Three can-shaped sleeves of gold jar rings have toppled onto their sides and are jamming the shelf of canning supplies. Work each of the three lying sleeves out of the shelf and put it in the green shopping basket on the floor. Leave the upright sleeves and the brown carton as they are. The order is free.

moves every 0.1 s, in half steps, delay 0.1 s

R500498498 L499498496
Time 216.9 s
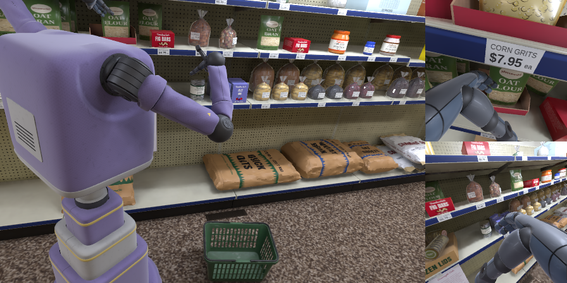C528 R493575556439560552558490581083t517489604i526592607m507592607e514596453 L375530614560567545566490426083t517511604i526408607m507408607e295513553

Lt500502499i500498499m500498499
Lt500508497i500492496m500492496
Lt499514492i500485491m500485491
Lt498516489i500484489m500484489
Lt499513490i500486490m500489492
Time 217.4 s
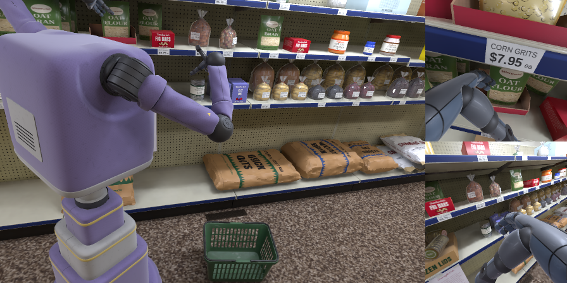C528 R493575556438560552558490581083t517489604i526592607m507592607e514596453 L375530614560567545566490426083t516523598i526395599m507395599e294513553

Lt499508493i500492493m500492493
Lt500504496
hold
Lt501500499i500501501m500501501
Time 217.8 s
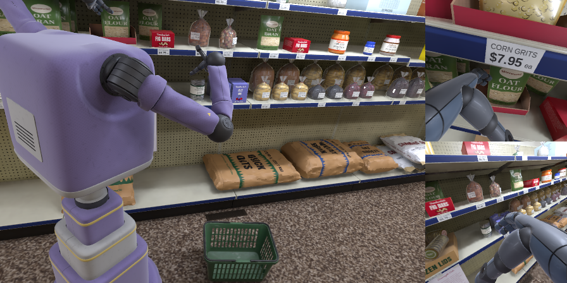C528 R493575556438560552558490581083t517489604i526592607m507592607e514596453 L375530614560567545566490426083t515531591i526388593m507388593e295513553

L497500488501504504500t501496503i500505504m500505504
L496508472503512512500
L495514460506518517500i500505504m500505504
L494516456507524521500t501498502i500504503m500504503
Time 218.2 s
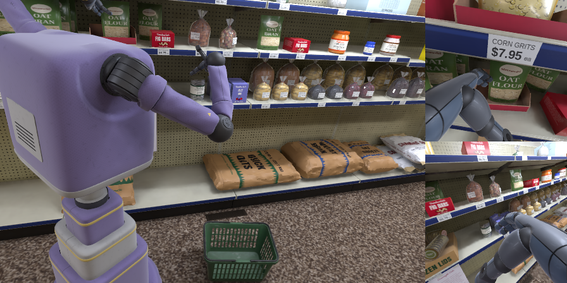C528 R493575556438560552558490581083t517489604i526592607m507592607e514596453 L375531611558569542562495422083t516528593i526392596m507392596e293514553

L495516458506526525500
L494516464506526527500i500501500m500501500
L495514470508526525500t500496502i500505502m500503501
L495512479508526525500t500499500i500500501m500500501
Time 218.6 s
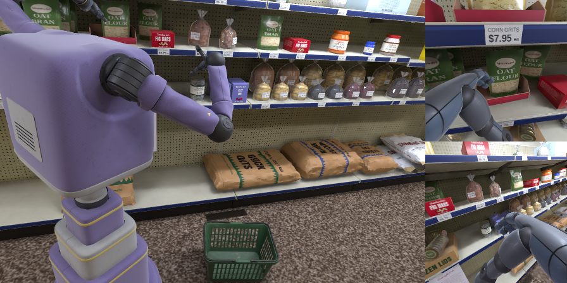C528 R493575556439560552558490581083t517489604i526592607m507592607e514596453 L373536602551578535544511411083t517526595i526395598m507395598e288520552

L495510485510526525500t500498501i500503501m500501500
L495508489510526525500t500492504i500507502m500503501
L496506493509526523500t499500500i500501500m500500499
L495504495511526522500t500497502i500504502m500501501
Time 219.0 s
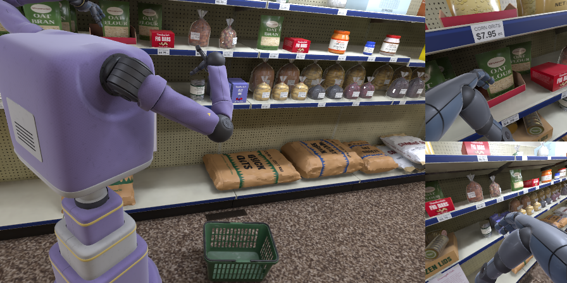C528 R493575556439560552558490581083t517489604i526592607m507592607e514596453 L372538600543585531523523405083t517521598i526399600m507399600e286526553

L494504499511528524500t500494503i500507502m500502501
L494504501511528524500i500508503
L494502501513526522500t500504498i500495498m500495498
L492500502515526521500
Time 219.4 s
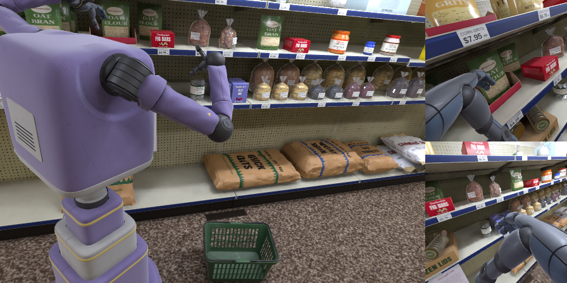C528 R493575556439560552558490581083t517489604i526592607m507592607e514596453 L371540601534589531498533406083t517517600i526402601m507402601e284534555

L490500502515526521500
L490502502515526521500
L488502501516526519500
L487500499516526519500
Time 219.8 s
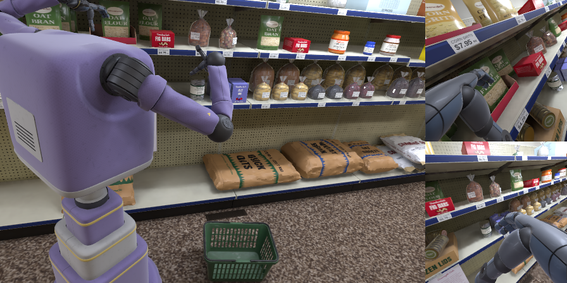C528 R493575556438560552558490581083t517489604i526592607m507592607e514596453 L369541602527590535474542413083t517524597i526395598m507395598e281539553

L487498497516526519500
L487498497518526518500
L487496495520526518500
L486494493520526518500
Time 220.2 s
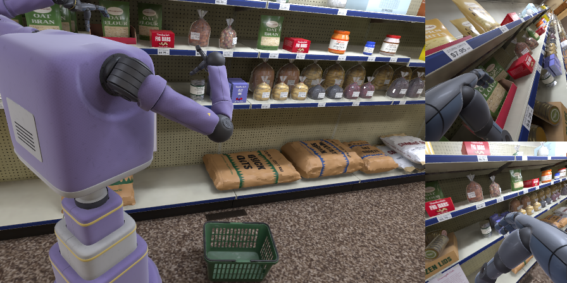C528 R493575556439560552558490581083t517489604i526592607m507592607e514596453 L366541602522588543452548427083t517524597i526395598m507395598e277539545

L486492491520526518500
L486490491520524518500
L486486491522524518500
L488482490522524518500
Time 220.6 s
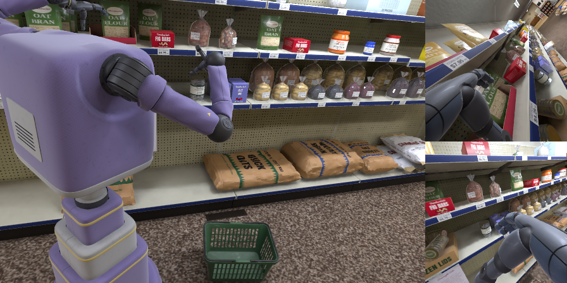C528 R493575556439560552558490581083t517489604i526592607m507592607e514596453 L364539601519583552433550445083t517524597i526395598m507395598e275540538

L490478490522522518500
L492474492520518516500
L494474491517516513500
L498474492515512511500
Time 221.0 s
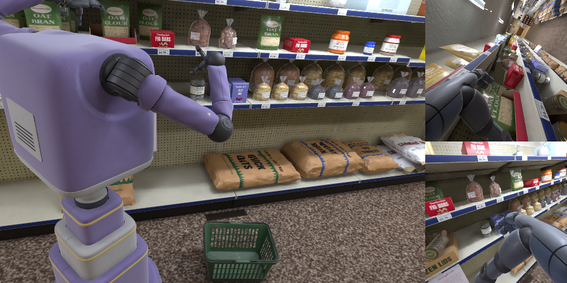C528 R493575556439560552558490581083t517489604i526592607m507592607e514596453 L362534600518577561421548463083t517524597i526395598m507395598e274542536

L499480494510508508500
L499490496
hold
hold
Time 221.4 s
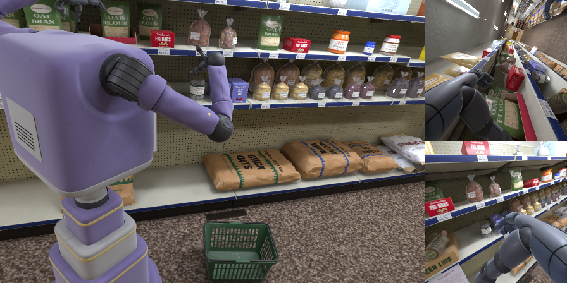C528 R493575556439560552558490581083t517489604i526592607m507592607e514596453 L362532600518575564418547468083t517524597i526395598m507395598e274542537

hold
hold
hold
L501496494
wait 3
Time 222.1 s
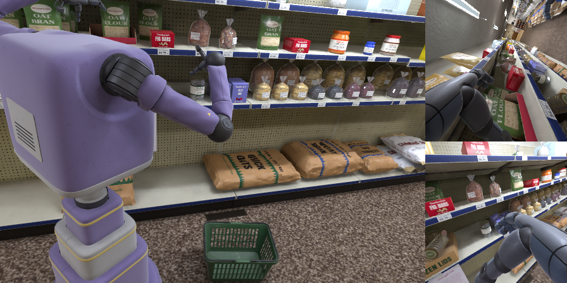C528 R493575556439560552558490581083t517489604i526592607m507592607e514596453 L362531599518575564418547468083t517524597i526395598m507395598e274542537

hold
R499502496 L500500498
R499508496e505504497 L500508498e502508500
R500514498e509510496 L499514496e502516498
R500520498e510516498 L499520496e502522500
R500526498e508524498 L500526498e502528500
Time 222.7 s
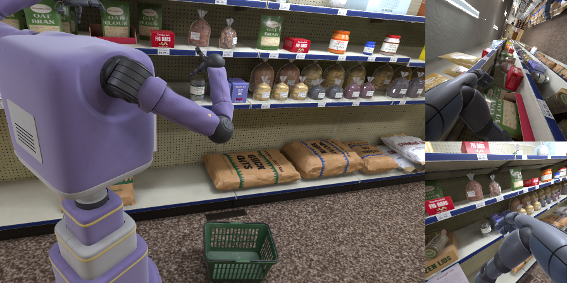C528 R493577556438560552558490581083t517489604i526592607m507592607e515598452 L362534599518575564418547468083t517524597i526395598m507395598e274545537

R500534498e508530498 L500534498e502534498
R500540498e508536498 L500540498e503538495
R500544498e508540498 L500544498e503540495
R499550496e507542496 L499550496e503544493
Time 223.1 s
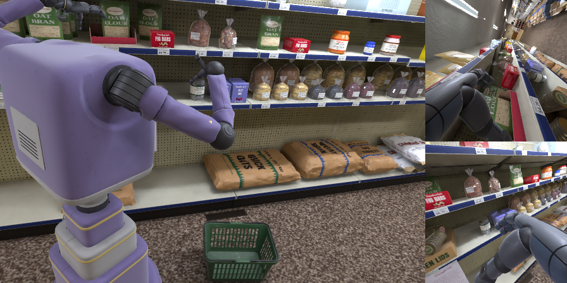C528 R493586556439560552558490581083t517489604i526592607m507592607e517605451 L362543600518575564418547468083t517524597i526395598m507395598e274553535

R501546496e507540496 L499546496e503542495
R500540498e506540501 L500538498e504540499
R500536498e507538505 L500536498e504540501
R500536498e509538502 L500536498e504540501
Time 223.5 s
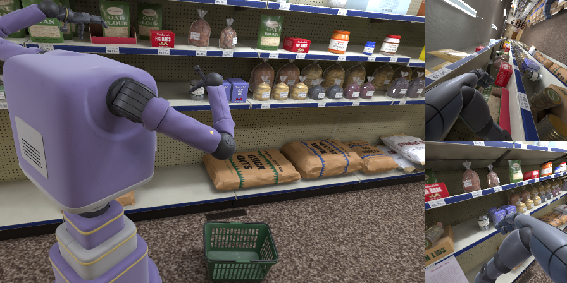C528 R493596556439560552558490581083t517489604i526592607m507592607e519614451 L362553600518575564418547468083t517524597i526395598m507395598e275562534

R500538498e509540502 L499538496e504540499
R500540498e507540503 L499540496e504542499
R499538496e507538503 L500538498e504540501
R499536496e509538502 L500536498e506538501
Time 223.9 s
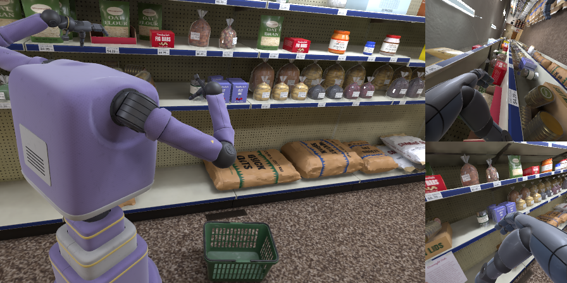C528 R493605556439560552558490581083t517489604i526592607m507592607e520623451 L362562600518575564418547468083t517524597i526395598m507395598e276572533

R500534498e510538506 L500534498498500500500e506540501
R500538498e510542506 L500538498e506544501
R500544498e509544504 L500542498e506548499
R500544498e509546504 L500544498e506550499
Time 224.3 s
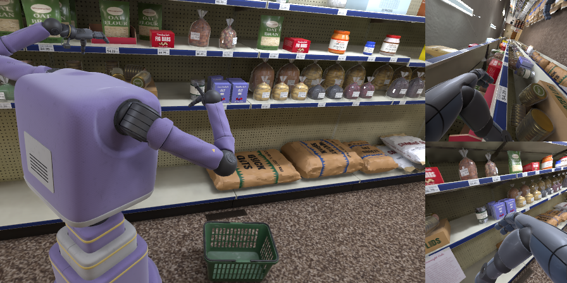C528 R493614556439560552558490581083t517489604i526592607m507592607e522632452 L362571600518575563418547468083t517524597i526395598m507395598e277581533

R500542498e510546506 L500542498e506550501
R502542498498500500500e510546506 L500542498e506550501
R500540498e510544506 L500540498e506548501
R500540498e509544504 L499542496e506548499
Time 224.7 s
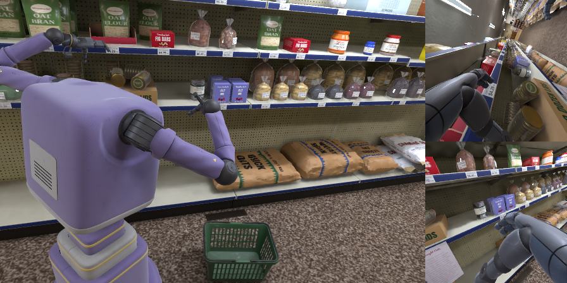C528 R493623556439560551558490581083t517489604i526592607m507592607e524639452 L362579600518575563418547468083t517524597i526395598m507395598e278590532

R500540498e509544502 L499540496e508548498
R499540496e509544504 L500538498e509546502
R500538498e511542504 L500536498e509548502
R500540498e511544504 L500540498e508550500
